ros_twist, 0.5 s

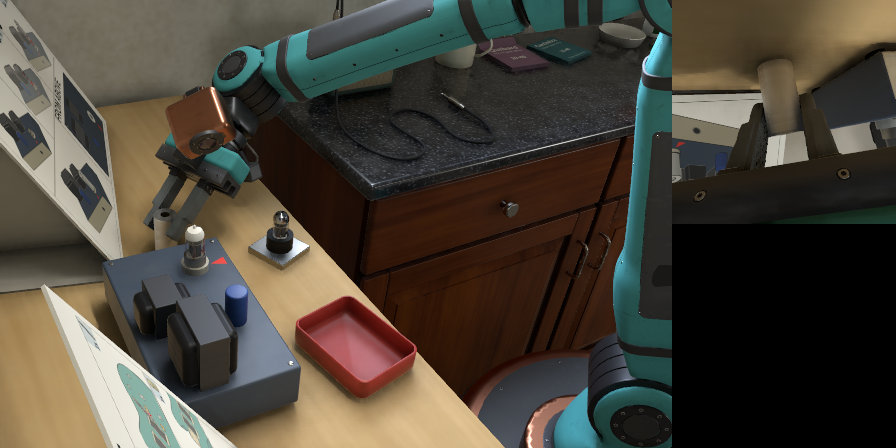R 721 -202 842, 57 55 -62, -69 72 1, 28. Camera 743 586 1396, -25 -78 -57, -97 24 10

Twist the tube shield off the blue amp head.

twist: {linear: {x: -0.001, y: 0.000, z: -0.001}, angular: {x: 0.00, y: -0.02, z: 0.00}}
gripper: {position: 0.046}
